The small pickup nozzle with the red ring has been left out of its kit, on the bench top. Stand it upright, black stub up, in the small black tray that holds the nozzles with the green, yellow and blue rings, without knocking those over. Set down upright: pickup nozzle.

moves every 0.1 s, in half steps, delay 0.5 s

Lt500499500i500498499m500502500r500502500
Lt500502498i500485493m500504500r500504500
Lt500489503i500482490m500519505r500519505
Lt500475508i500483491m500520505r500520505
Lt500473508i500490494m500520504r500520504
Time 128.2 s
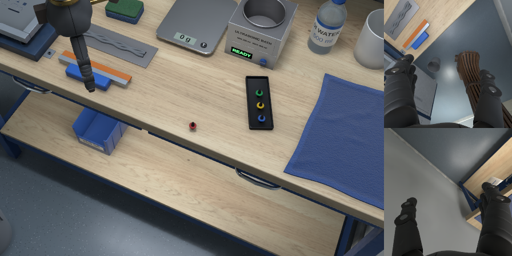C559 R581693265500600500464500593126t500425645i523574647m500574647r477574647e505662236 L455674388500600500536500407126t500576645i523426646m500426647r477426647e379579402

Lt500477505m500520502r500520502
Lt500487502i500499499m500520501r500520501
Lt500492500i500496497m500518500r500520500
Lt500493500m500514499r500519499
Lt500493499i500494495m500510498r500519497
Lt500493499i500498498m500507498r500519496
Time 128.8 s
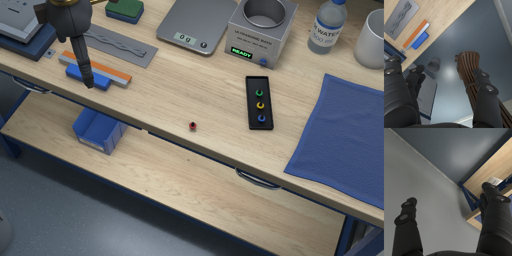C559 R581693265500600500464500593126t500425645i523574647m500574647r477574647e505662236 L455674388500600500536500407090t500555651i523405636m500448651r477448651e379579402

Lt500491498i500499499m500506497r500519495
Lt500490497i500497498m500506497r500518494
Lt500490496m500505497r500516493
R500504500 L500504500t500489496i500497497r500511494
R500516500e500518500 L500516500t500490496i500501501m500502499r500508495e500518500
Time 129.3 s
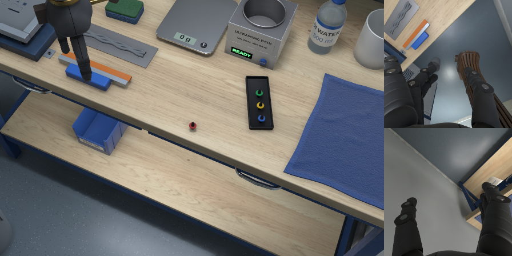C559 R581693265500600500464500593126t500425645i523574647m500574647r477574647e505662236 L455674388500600500536500407054t500543652i523403634m500471651r477477650e379579402

R498534499e500536500 L498534499i500504503r500506495e498538499
R500546500e498546499 L500546500t500495498r500505495e500546500
R502552501e498546499 L500552500e504544501
R500548500e498544499 L500548500e504542501
R498542499e498542499 L500542500e502540501
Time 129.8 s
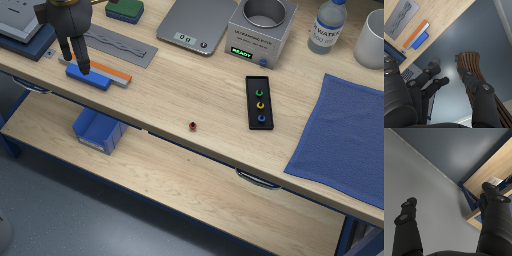C559 R581693265500600500464500593126t500425645i523574647m500574647r477574647e505663236 L455675388500600500536500407033t500529648i523402633m500478647r477500642e379580402

R498536499e500540500 L498536499e500540500
R498534499e502538501 L499532497e496540499
R500522500e504534501 L499524497e494536498
L500510500
hold
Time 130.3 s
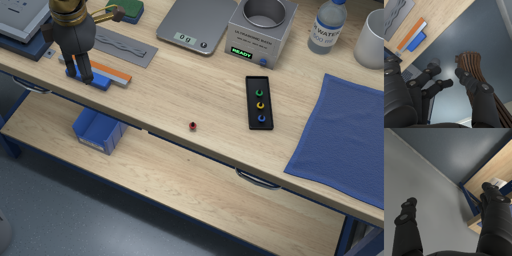C559 R581708266500600500464500593126t500425645i523574647m500574647r477574647e504676236 L455689388500600500536500407027t500523645i523406636m500479647r477505636e380592402

hold
hold
hold
hold
L501502498498498499500
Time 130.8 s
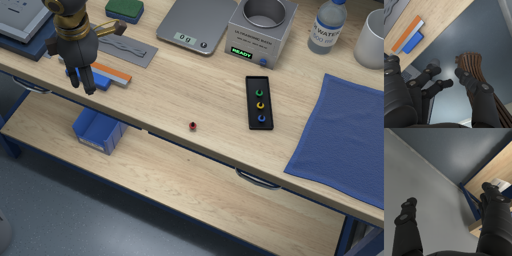C559 R581712266500600500464500593126t500425645i523574647m500574647r477574647e505682237 L455694388500600500536500407026t500523645i523406636m500479647r477506636e379599402

L502502492497496497500
L507504485493492496500
L511506478488488492500
L517506474484484491500
L520508469480480490500
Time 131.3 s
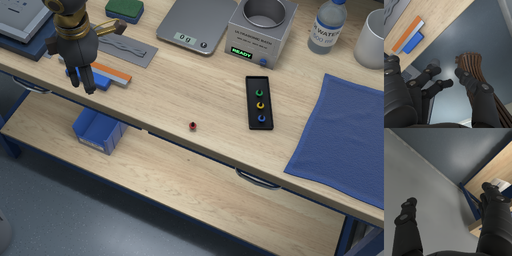C559 R581713266500600500464500593126t500425645i523574647m500574647r477574647e505682237 L455694388500600500536500407026t500523645i523406636m500479647r477506636e379599402

L525508462475474486500
L528504456471470485500
R498500499 L533500454467468485500
L536496451462464486500
L543492449459458485500
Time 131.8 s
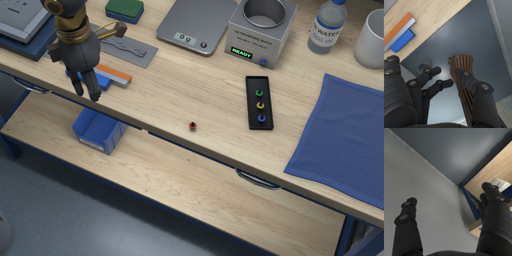C559 R581713265500600500464500593126t500425645i523574647m500574647r477574647e505682237 L458695382507599490545488412026t500523645i523406636m500479647r477506636e378602403

L547486450452456485500
L550478455448452486500
L552472460445450489500e476568503
L553466464440448492500e481560500
L554460473433446492500e482572498
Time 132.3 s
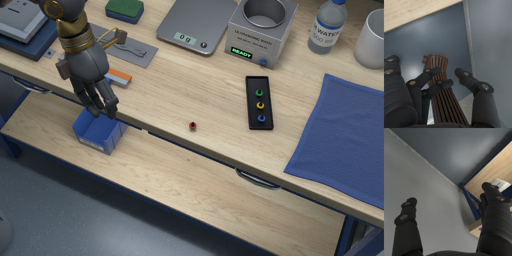C559 R581713265500600500464500593126t500425645i523574647m500574647r477574647e505682236 L468696369526590466566457438026t500523645i523406636m500479647r477506636e373614406

L555454484429446493500e480582496
L553454498424446495500e480584490
L550452509421446498500e485586489
L547454523416446501500
L542460534411448502500
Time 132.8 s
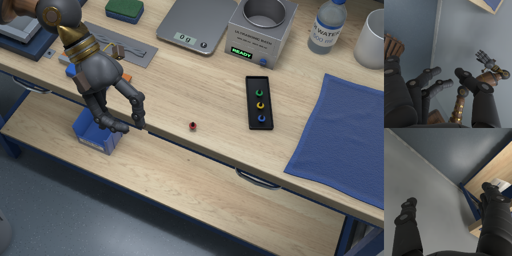C559 R581713265500600500464500593126t500425645i523574647m500574647r477574647e505682236 L482688358557561445575434503026t500523645i523406636m500479647r477506636e367633407

L534468544410450501500
L527478554405450502500
L521492561403452503500
L513506565403456503500
L508520568401458503500
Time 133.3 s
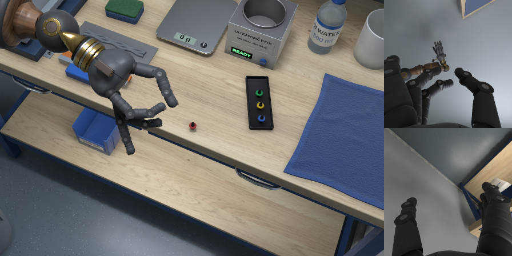C559 R581713265500600500464500593126t500425645i523574647m500574647r477574647e505682236 L497674361586519452551466579026t500523645i523406636m500479647r477506636e363655402

L501534565399458502500
L496546560397458501500
L492556554396460499500
L488562545398462500500
L485566533400462498500
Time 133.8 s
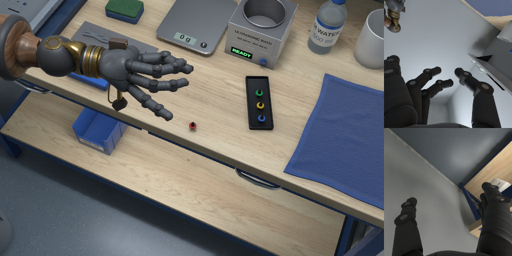C559 R581713265500600500464500593126t500425645i523574647m500574647r477574647e505682236 L504671378599495490511550586026t500523645i523406636m500479647r477506636e360678392

L485564521407464496500
L486560512413466496500
L488556505420468496500
L490550497426470496500
L490546491432472496500
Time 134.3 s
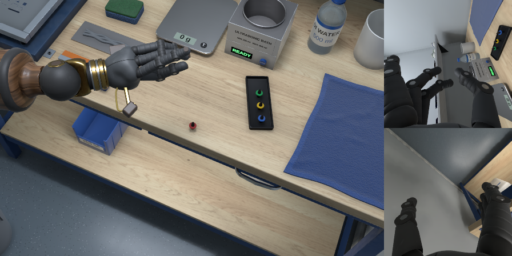C559 R581713265500600500464500593126t500425645i523574647m500574647r477574647e505682236 L501688394594509533492600495026t500523645i523406636m500479647r477506636e362696378

L490542486439472496500
L491536482442474497500
L491532481446476498500
L494528479453478498500
L494524479458480500500
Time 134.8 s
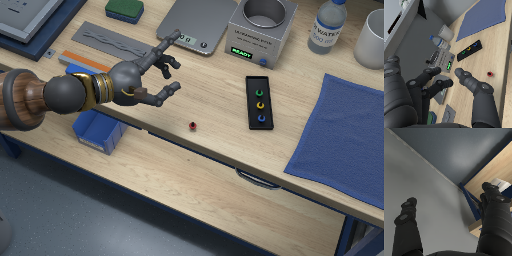C559 R581713265500600500464500593126t500425645i523574647m500574647r477574647e505682236 L498703395584532543506574433026t500523645i523406636m500479647r477506636e367706367

L494520479463482499500
L496518480466482500500
L495516482472484502500
L497512484477488501500
L498508487481490500500
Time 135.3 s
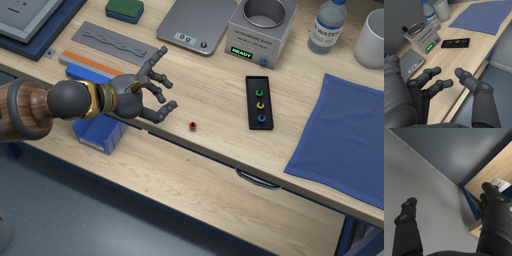C559 R581713265500600500464500593126t500425645i523574647m500574647r477574647e505682236 L496713390576551540527531409026t500523645i523406636m500479647r477506636e372711361

L497506489485492500500
L498504493490496499500
L497502495494498500500
hold
L500500500
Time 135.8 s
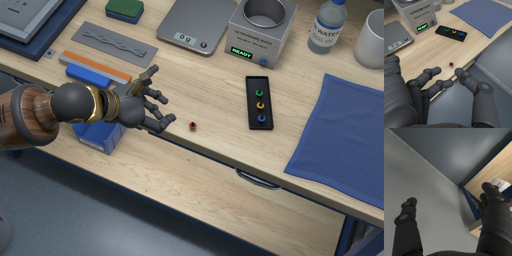C559 R581713265500600500464500593126t500425645i523574647m500574647r477574647e505682236 L495717385570562535541506409026t500523645i523406636m500479647r477506636e375714357

hold
hold
L507510504
L519524508
L529538513
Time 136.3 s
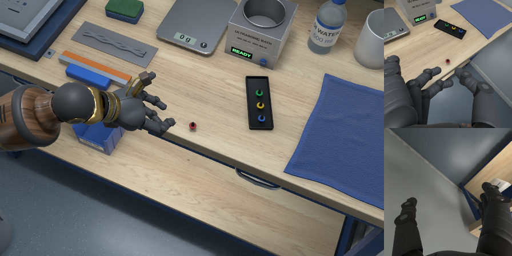C559 R581713265500600500464500593126t500425645i523574647m500574647r477574647e505682236 L494718383569564533544500410026t500523645i523406636m500479647r477506636e376714357

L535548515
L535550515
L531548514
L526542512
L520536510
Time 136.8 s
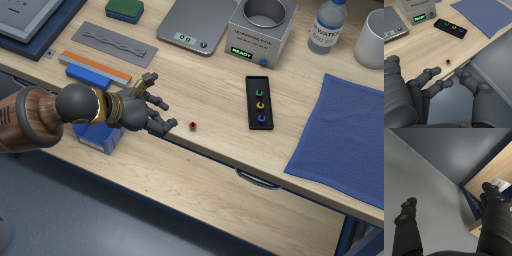C559 R580713265500600500464500593126t500425645i523574647m500574647r477574647e505682236 L497722385569564533544500410026t500523645i523406636m500479647r477506636e379716353

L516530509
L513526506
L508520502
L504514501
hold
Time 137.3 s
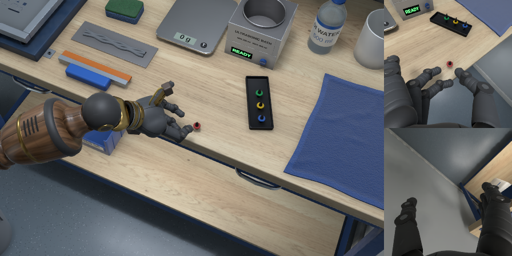C559 R581713265500600500464500593126t500425645i523574647m500574647r477574647e505682236 L506736389569564533544500410026t500523645i523406636m500479647r477506636e386719348

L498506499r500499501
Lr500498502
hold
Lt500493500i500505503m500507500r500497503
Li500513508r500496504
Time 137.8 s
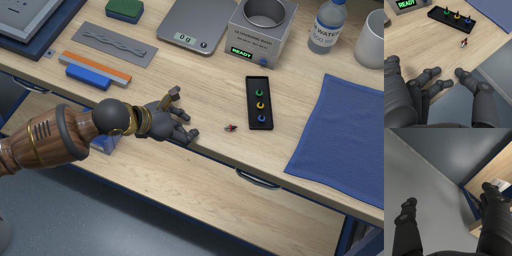C559 R580713265500600500464500593126t500425645i523574647m500574647r477574647e505682236 L508740390569564533544500410026t500523645i523406636m500479647r477506635e388720346

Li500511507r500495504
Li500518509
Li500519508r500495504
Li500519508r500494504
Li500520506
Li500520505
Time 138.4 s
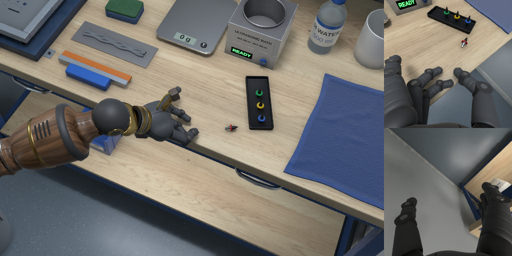C559 R580713265500600500464500593126t500425645i523574647m500574647r477574647e505682236 L508740390569564533544500410016t500518645i523413640m500484647r477506636e388720346

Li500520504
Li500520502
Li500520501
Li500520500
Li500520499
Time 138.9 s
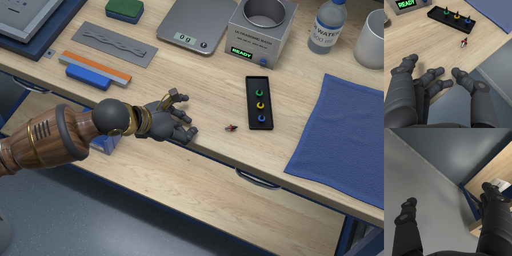C559 R580713265500600500464500593126t500425645i523574647m500574647r477574647e505682236 L508740390569564533544500410013t500516645i523442652m500486647r477505636e388720346

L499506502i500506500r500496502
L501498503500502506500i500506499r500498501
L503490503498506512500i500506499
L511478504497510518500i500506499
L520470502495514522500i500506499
